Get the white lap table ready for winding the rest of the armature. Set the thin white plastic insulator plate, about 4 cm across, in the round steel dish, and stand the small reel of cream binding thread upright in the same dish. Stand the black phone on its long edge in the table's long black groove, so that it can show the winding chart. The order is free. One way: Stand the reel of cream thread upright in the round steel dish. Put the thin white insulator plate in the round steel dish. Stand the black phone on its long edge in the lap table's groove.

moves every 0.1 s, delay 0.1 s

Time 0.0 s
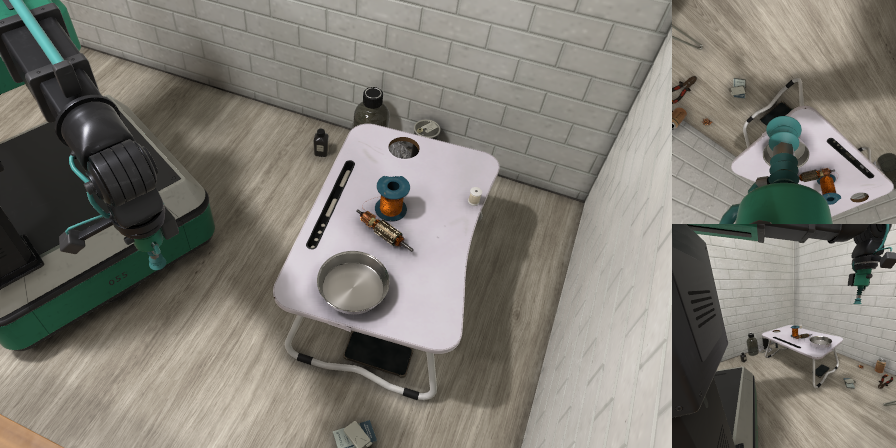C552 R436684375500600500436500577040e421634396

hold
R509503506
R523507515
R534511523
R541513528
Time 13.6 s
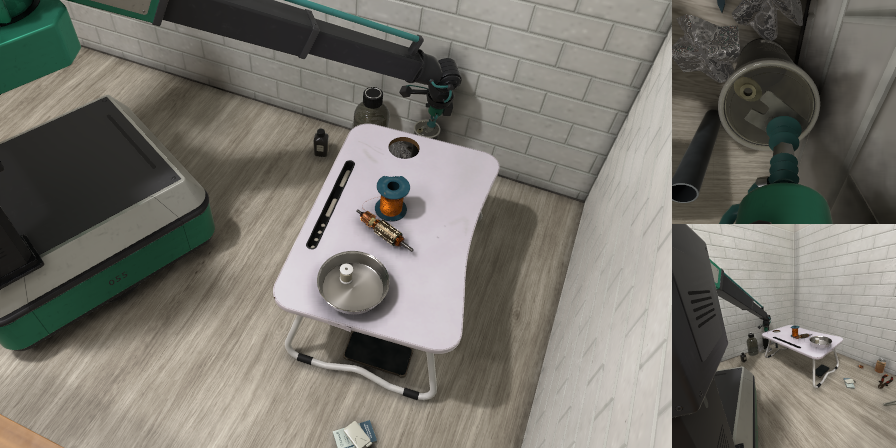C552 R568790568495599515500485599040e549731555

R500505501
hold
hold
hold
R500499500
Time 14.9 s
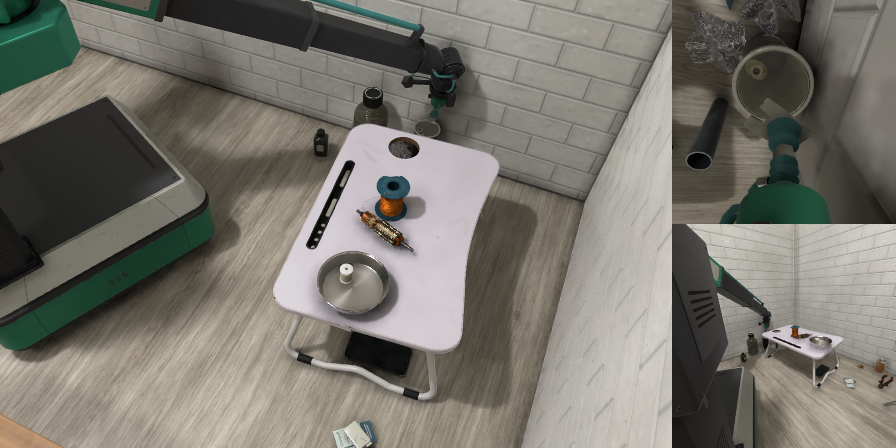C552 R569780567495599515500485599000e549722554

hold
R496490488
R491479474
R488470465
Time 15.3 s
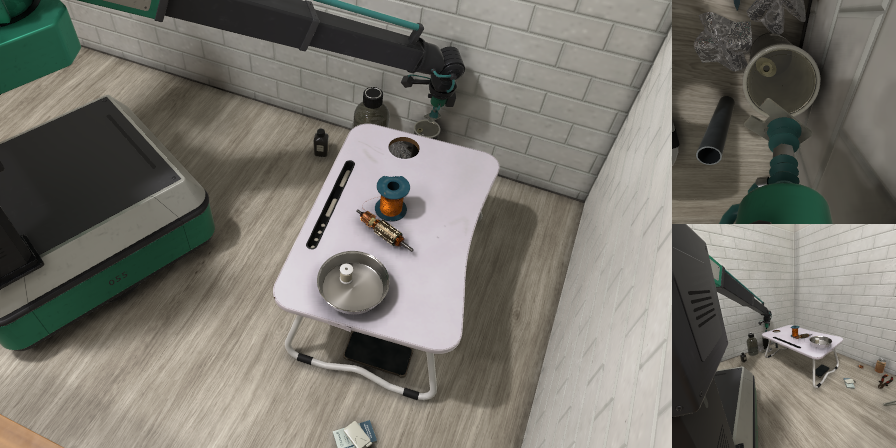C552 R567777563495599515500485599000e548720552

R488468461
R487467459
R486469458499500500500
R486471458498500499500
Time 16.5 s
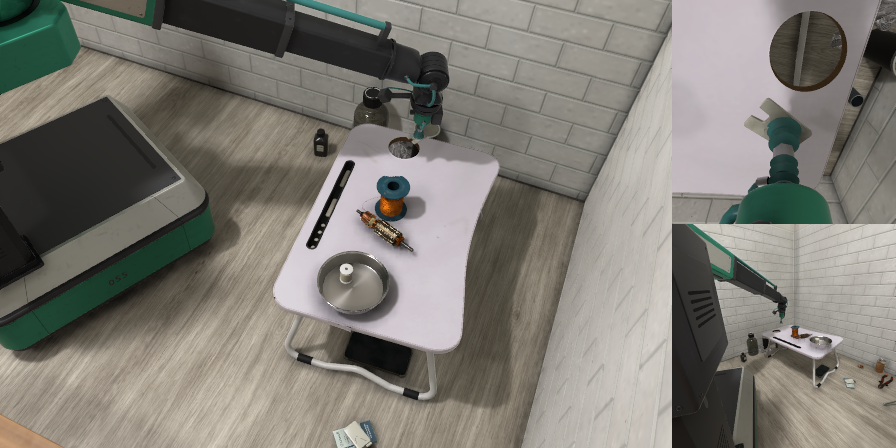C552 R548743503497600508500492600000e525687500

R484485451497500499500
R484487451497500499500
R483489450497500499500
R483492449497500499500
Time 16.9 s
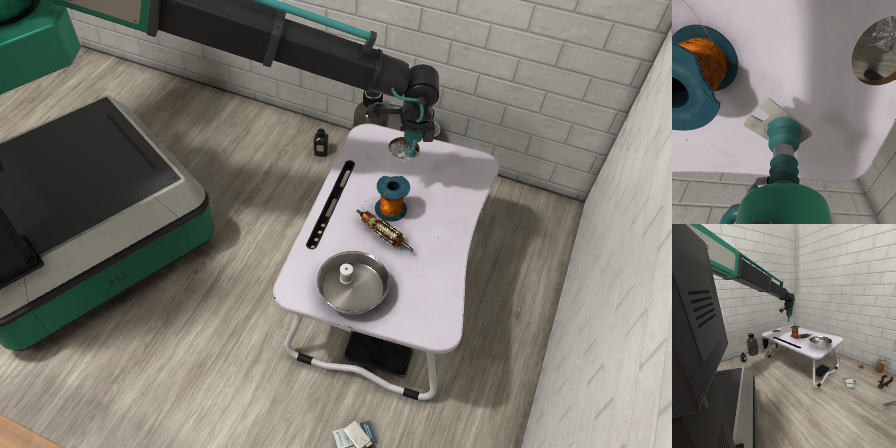C552 R542738485499600504500496600000e519682487

R483496449497500500500
R483500449498500500500
R482502449
R482504449499500500500
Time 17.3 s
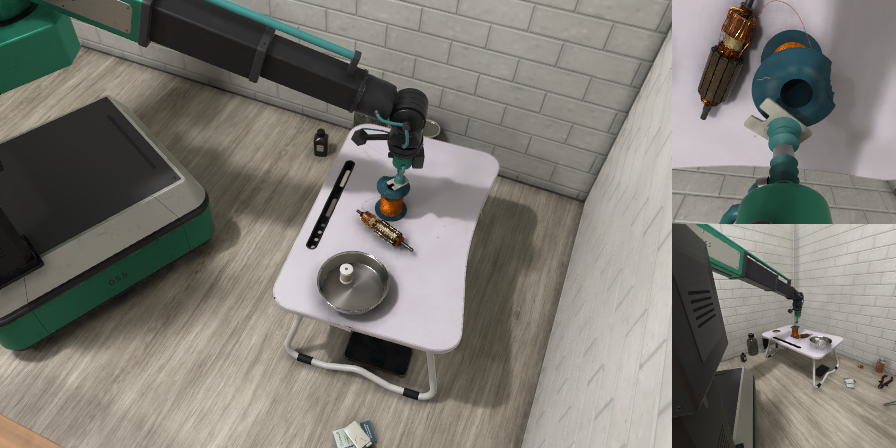C552 R534736462500600501500499600000e512680469

R483505450
R483507450
R483508451
R483510451
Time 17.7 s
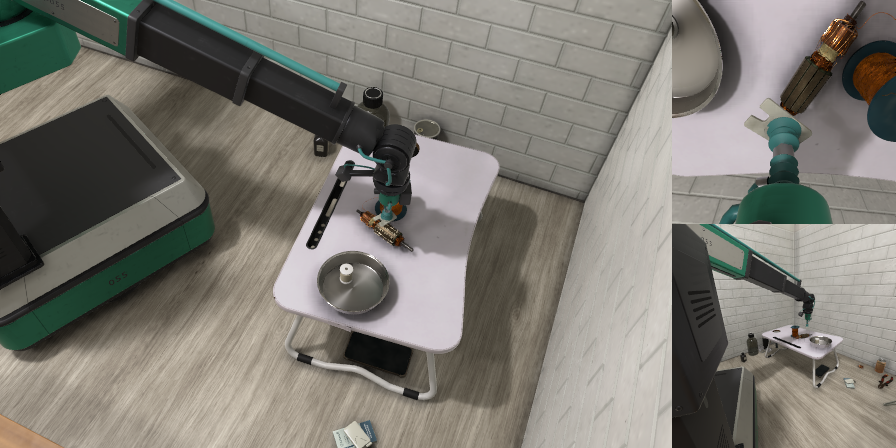C552 R527739440500600501500499600000e505682449

R482512451
R482516454
R482521458
R484526467
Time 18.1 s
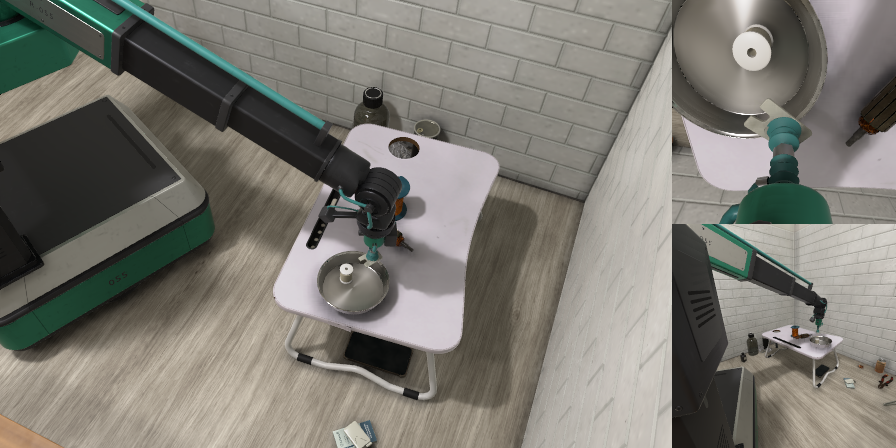C552 R519745419500600501500499600000e498687431

R487528478
R492524489
R496520495
R499515498
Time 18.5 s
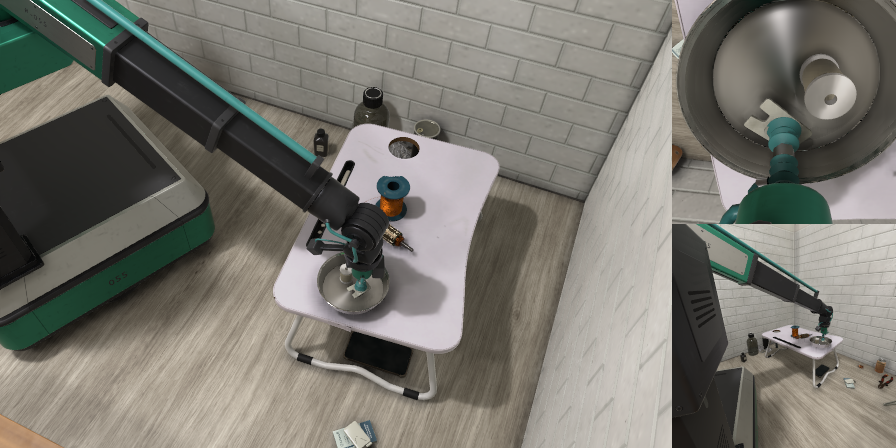C552 R514756411500600500500500600000e494697421

R500510499
R500504500
R500501500500500499530
hold
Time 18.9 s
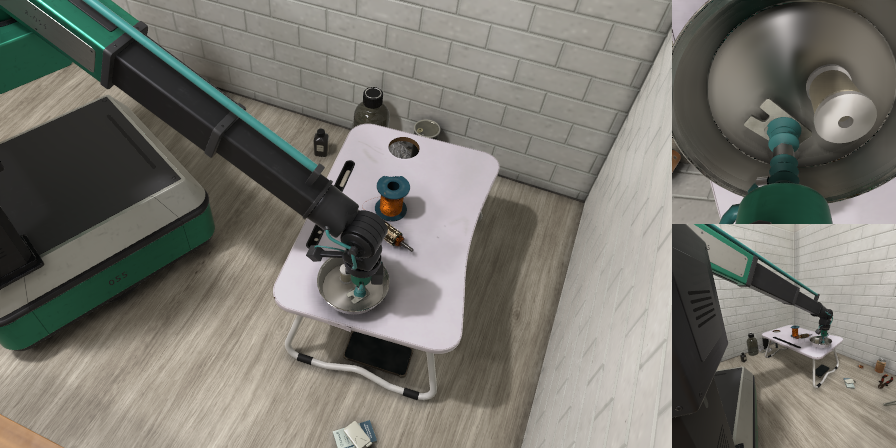C552 R514759410500600500500500600000e494701421

hold
hold
hold
hold
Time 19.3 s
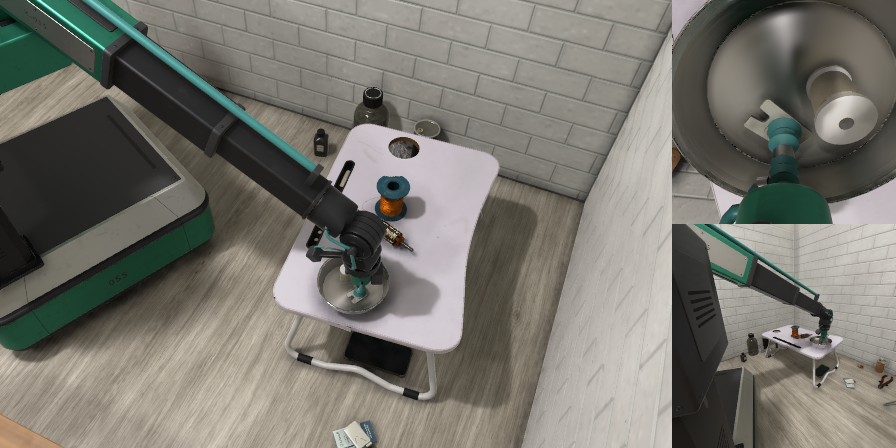C552 R514760410500600500500500600040e494701421

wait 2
R499491501
R498481502
R492471504500501500500
R485469507501503499500
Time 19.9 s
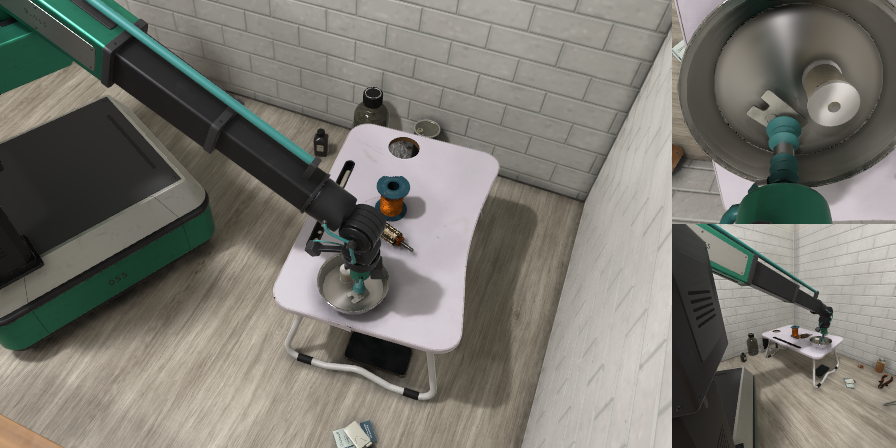C552 R513752411500600500500500600040e492695422

R480473510503509497500
R479481512504514495500
R480488512505516494500
R481492511505517493500
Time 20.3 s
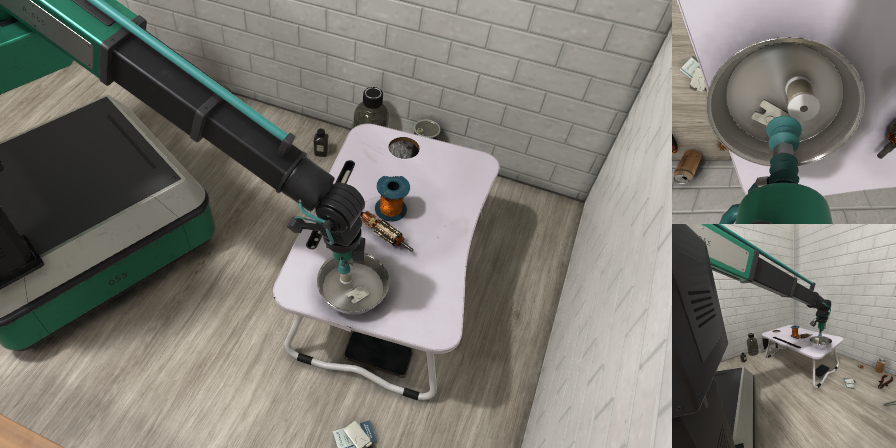C552 R505744415506600504515495599040e483687424

R482495511505518494500
R482495511505518494500
R483495511505517494500
R482496511505517493500
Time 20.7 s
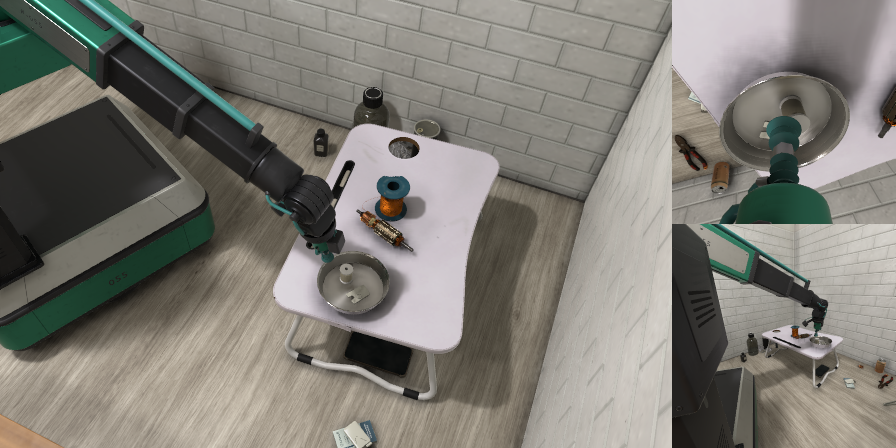C552 R497741420517598509539485591040e470685427

R482497512505517493500
R482497512505517494500
R482496512505517494500
R481496511505517493500
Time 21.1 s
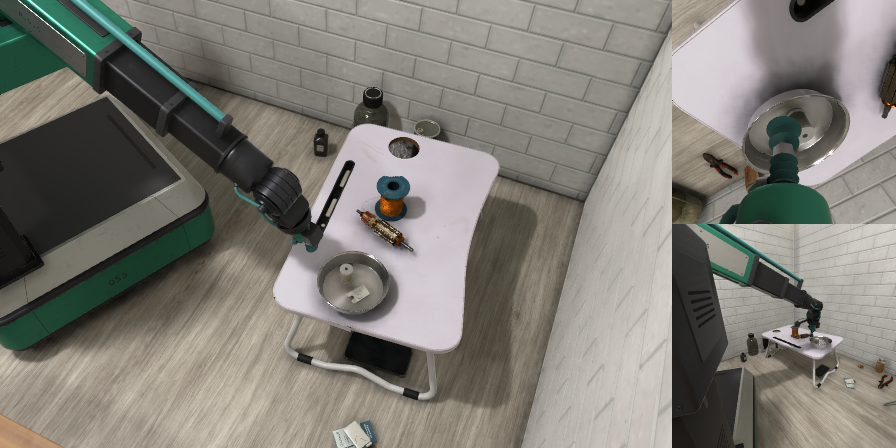C552 R489740425529595510559474577040e457684431

R481497511505517493500
R481498512505517494500
R481497513505517494500
R479497514505516494500
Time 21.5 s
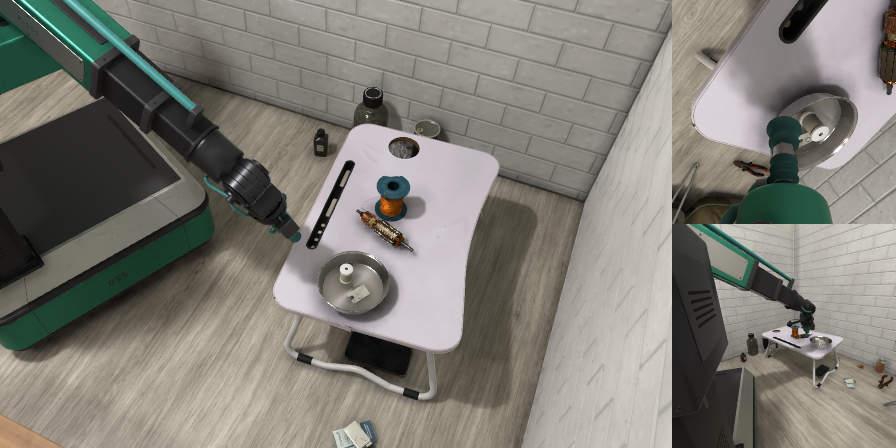C552 R481739430541591508573462557040e444683437

R472496517504513495500
R468496520503509497500
R478497514501505498500
R493499505
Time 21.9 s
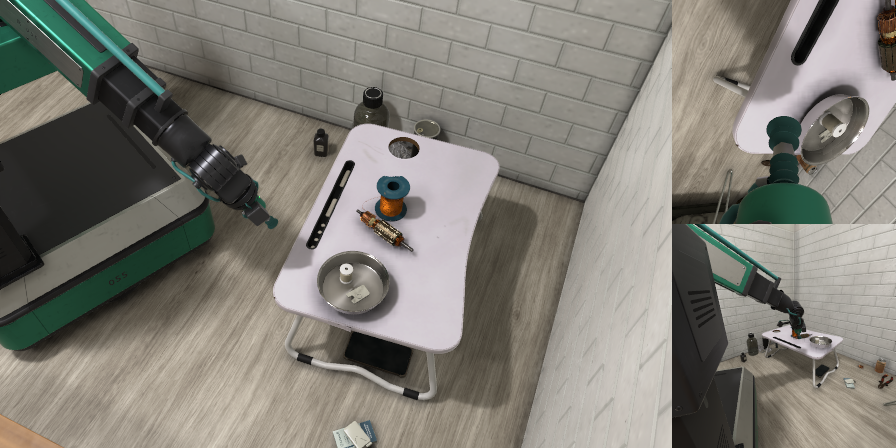C552 R469737437548588505579455541040e429682446

hold
hold
hold
R500502500
R500506500e500506500
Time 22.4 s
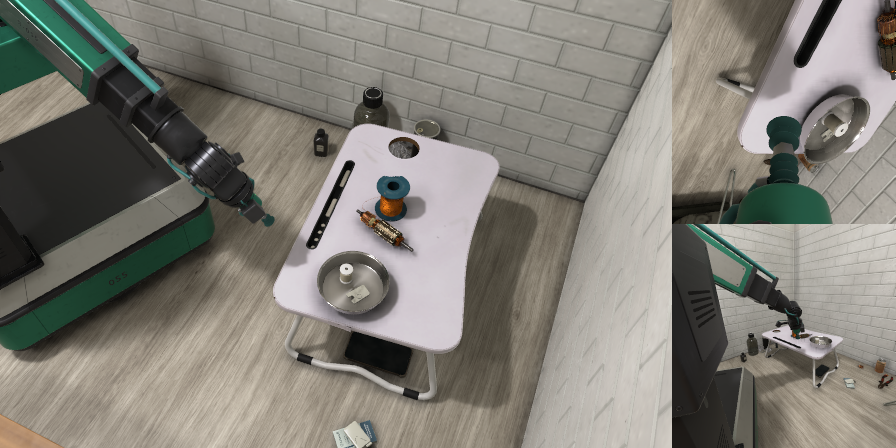C552 R469737438548588505579455541040e427682447

R500510500e500510500
R500513500e500514500
R500517500e500518500
R500521500e500521500
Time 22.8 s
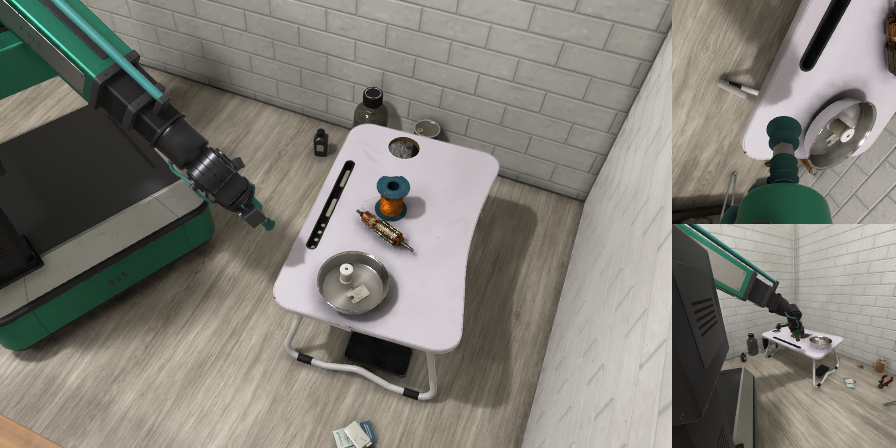C552 R469741438548588505579455541040e427686447

R500524500e500524500
R500527500e500526499
R500524500e500524500
R500519500e500520500
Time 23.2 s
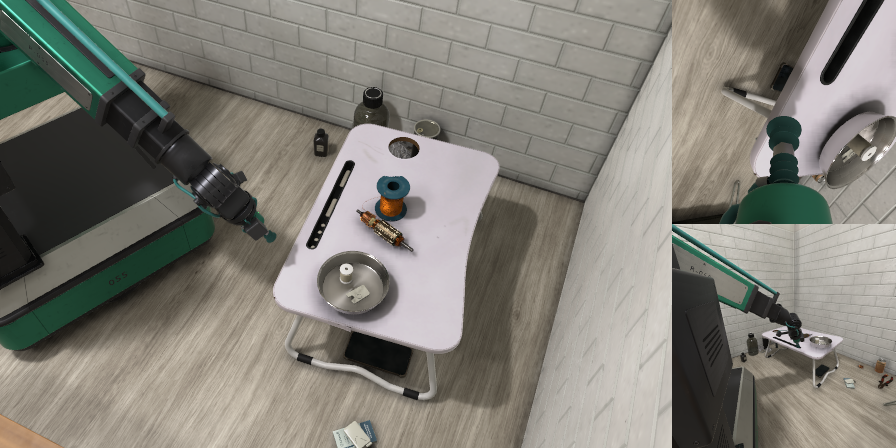C552 R468752438548588505579455541040e427697447

R500521500e500521500
R500522500e500522500
R500520500e500520500
R500519500e500519500
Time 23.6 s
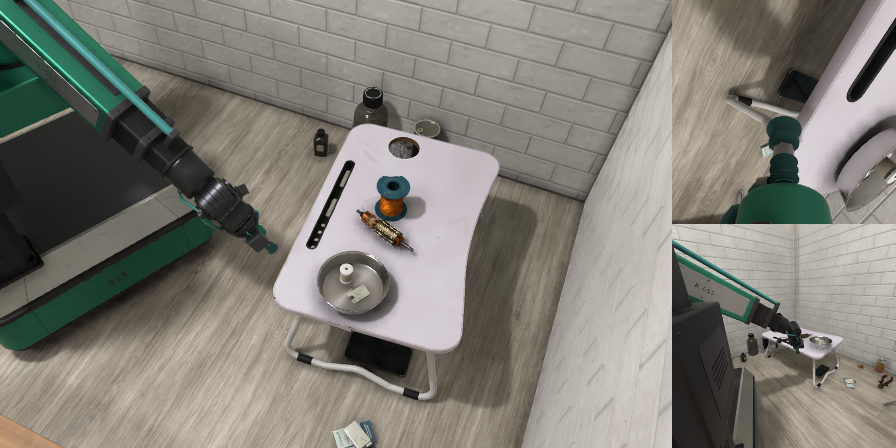C552 R468762438548588505579455541040e427708447

R500518500e500518500
R500518500e500518500
R500519500e500519500
R500519500e500519500
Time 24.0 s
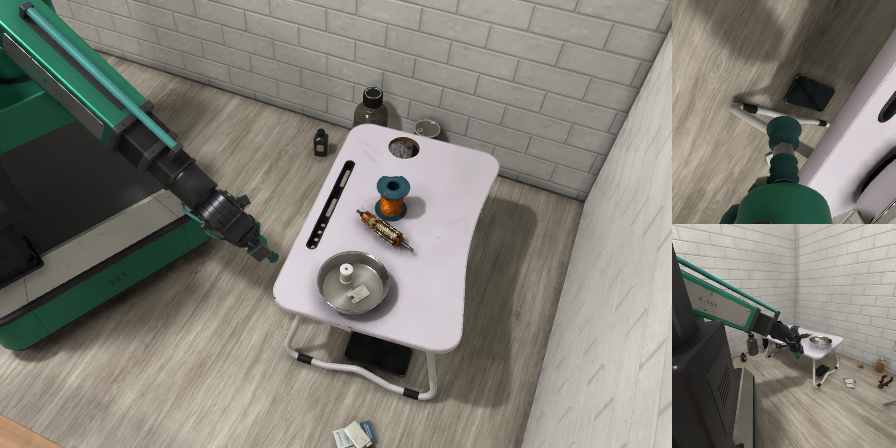C552 R468769438548588505579455541040e427714447

R500519500e500519500
R500519500e500519500
R500519500e500519500
R500518500e500519500
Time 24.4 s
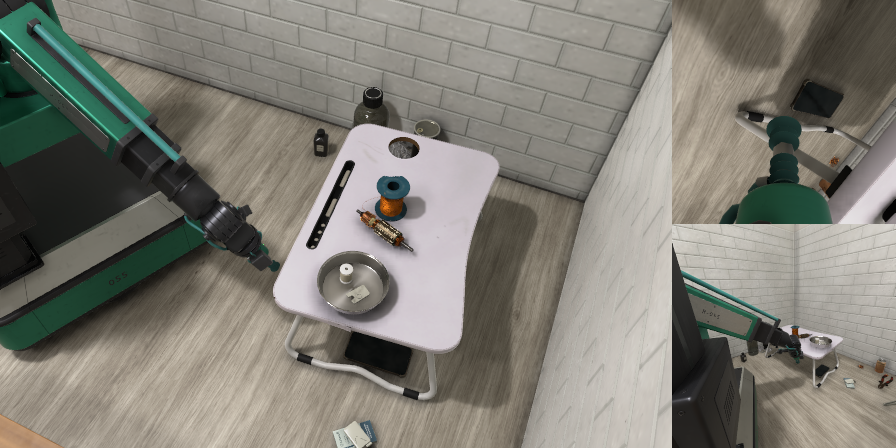C552 R468779438548588505579455541040e427725447

R500520500e500520500
R500519500e500519500
R500519500e500519500
R500517500e500518500
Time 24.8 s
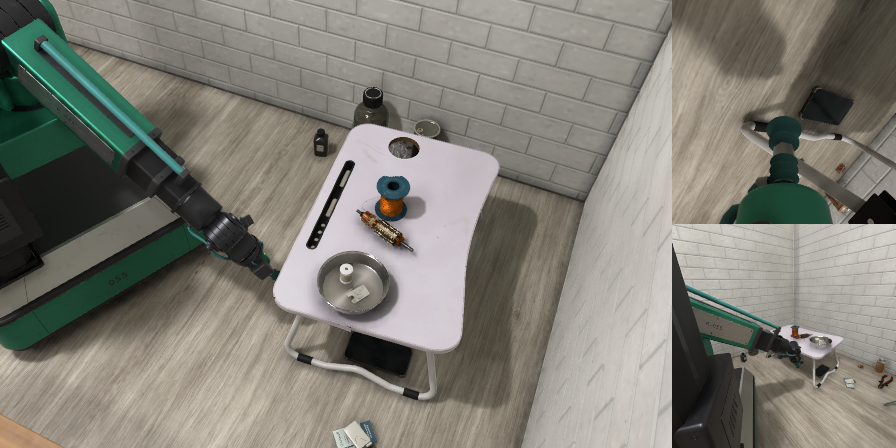C552 R468786438548588505579455541040e427731447

R500520500e500520500
R500520500e500520500
R500519500e500519500
R500519500e500519500
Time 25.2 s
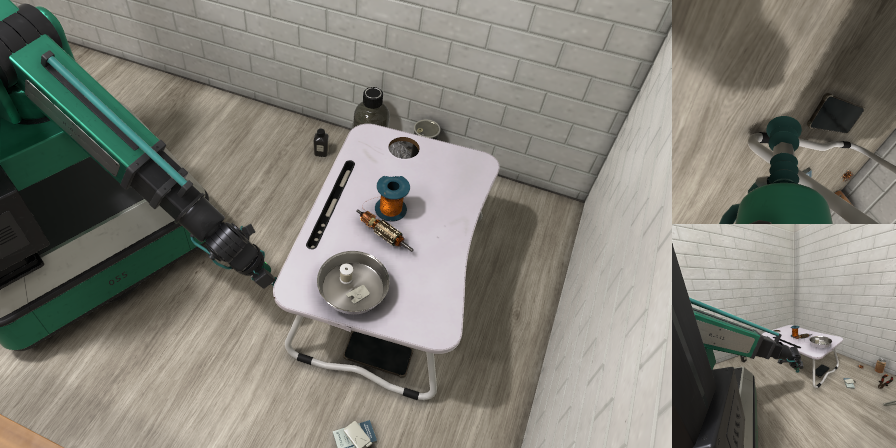C552 R468796438548588505579455541040e427741447

R500519500e500519500
R500519500e500519500
R500519500e500519500
R500517500e500518500
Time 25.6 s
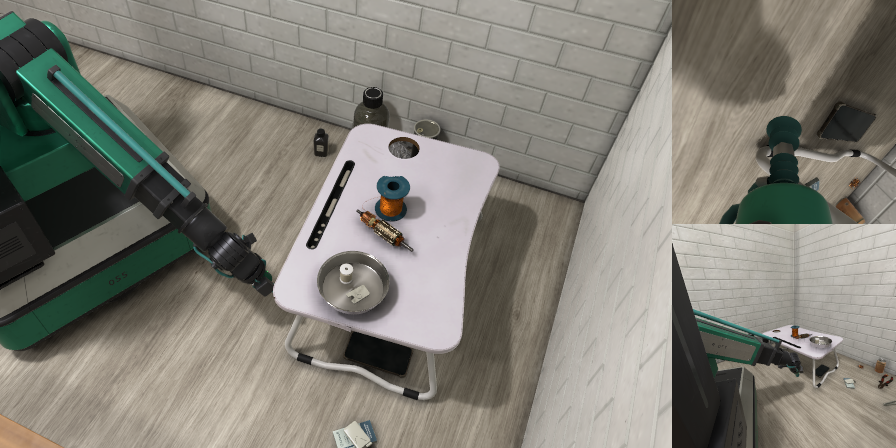C552 R468803438548588505579455541040e427748447

R500515500e500516500
R500512500e500513501
R500507500
hold
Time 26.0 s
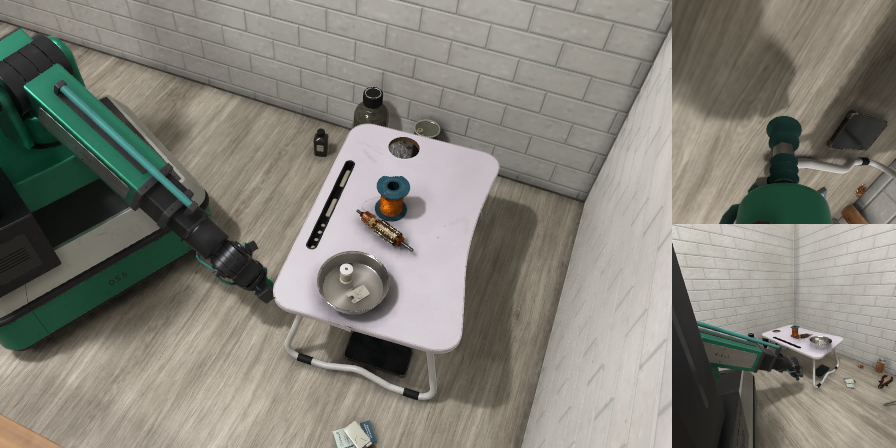C552 R469810438548588505579455541040e427755447

hold
hold
hold
R515504498498501498500
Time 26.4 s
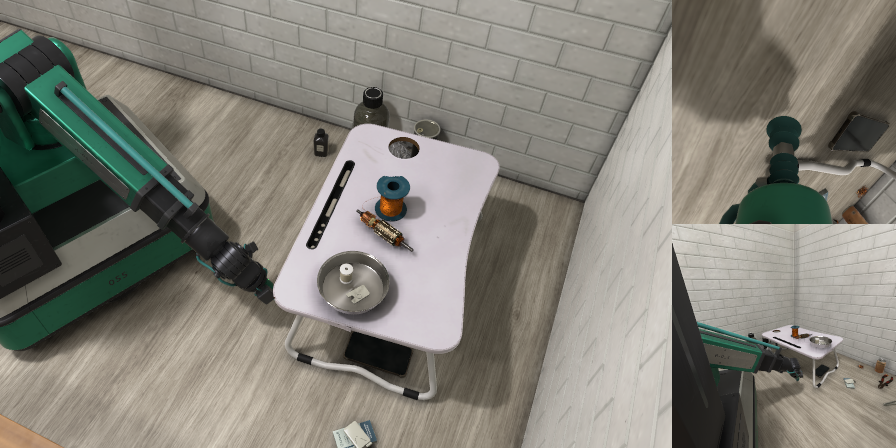C552 R468810438548588505579455541040e427755447

R529508495497501496500
R537510492495501495500
R539510490494501494500
R539510489494502494500
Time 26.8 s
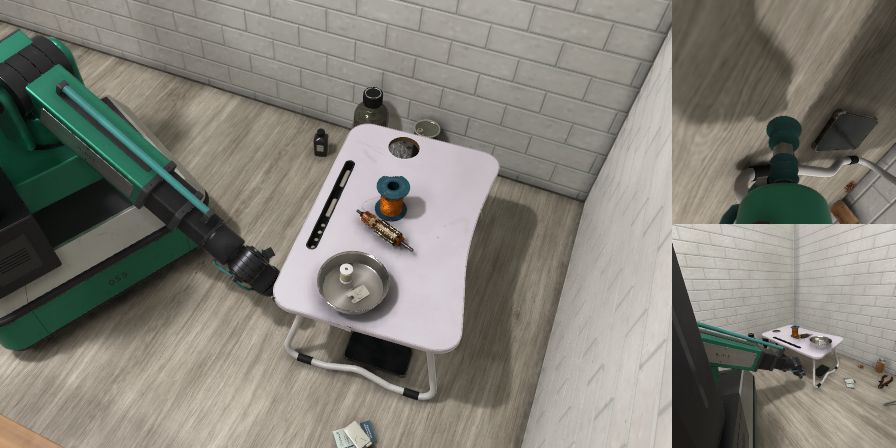C552 R481813435553585499577452543040e435759447

R538510487493502494500
R537510484491503495500
R535509481489503496500
R532507480488504497500
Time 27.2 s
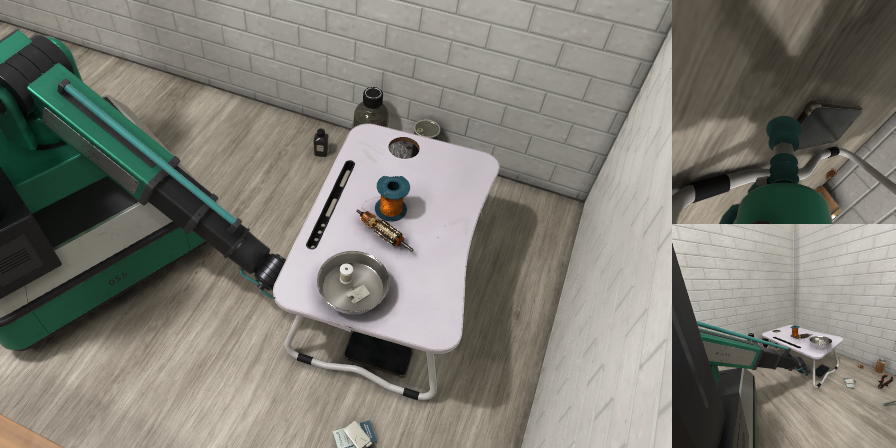C552 R500818428560579485575452546040e451768445

R528504480487504497500
R525502481487504497500
R522501482487504497500
R519500483488504498500
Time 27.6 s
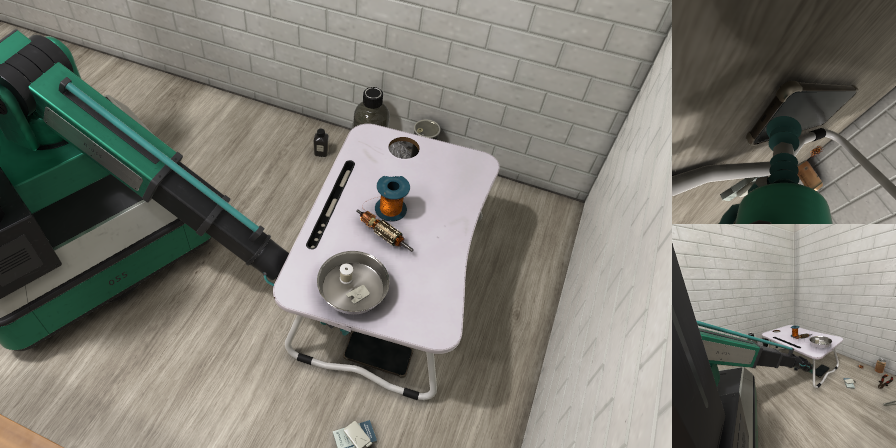C552 R510819421561573469576458550040e459771445

R517499484490504498500
R516499485491503498500
R512500488493502498500
R507500493496501499500
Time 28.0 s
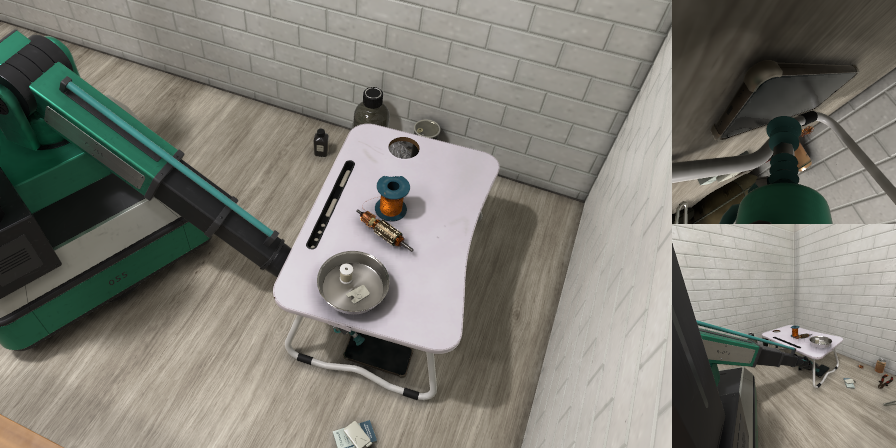C552 R517819414562565456577463552040e467775444

R502500497
hold
hold
R500505500501501502500
R500510499502501505500
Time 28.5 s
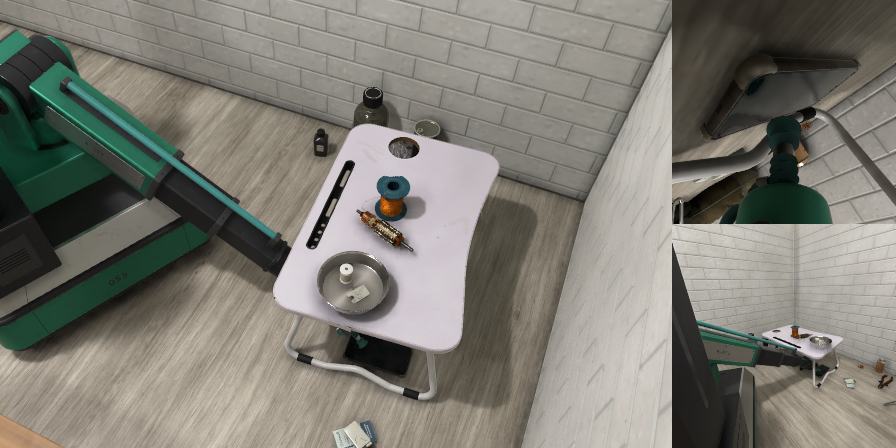C552 R518819413562564454577463553040e468776444

R500510500502500505500
R499507501502500503500
R494504506504500503500
R487503511506499504500
